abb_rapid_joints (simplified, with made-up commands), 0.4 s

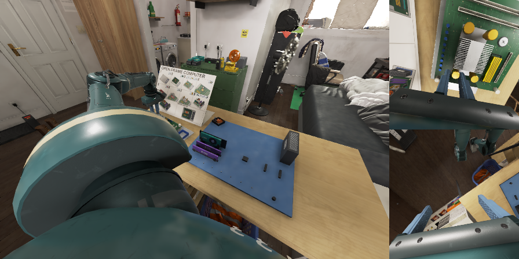R joints 113 67 -81 123 -65 109 -119, 328 -269 295, 1 1 -100, 0 100 1, 110. L joints 57 93 -77 48 105 -77 62, 240 764 65, -1 0 -100, -95 -31 1, 21. Torso joints 380. Base. Head 57 40. Camera 75 70 498, 42 64 -64, 84 -54 0
T_ROB_R: MoveAbsJ [113.3,66.9,-80.8,123.0,-64.7,109.2,-118.6], v10, fine, tool0;
T_ROB_R: g_MoveTo 110.0;
T_ROB_L: MoveAbsJ [56.7,93.1,-76.7,48.1,104.7,-77.0,61.8], v10, fine, tool0;
T_ROB_L: g_MoveTo 21.5;
Set_torso [380.0];
Set_base [0.0,0.0,0.0];
Set_head [57.1,40.0];

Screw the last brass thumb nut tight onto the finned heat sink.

T_ROB_R: MoveAbsJ [113.3,66.9,-80.8,123.1,-64.7,109.2,-118.6], v10, fine, tool0;
T_ROB_L: MoveAbsJ [54.6,96.2,-77.3,52.9,106.9,-74.3,85.1], v50, fine, tool0;
T_ROB_L: g_MoveTo 20.5;
Set_base [0.3,0.4,-0.1];
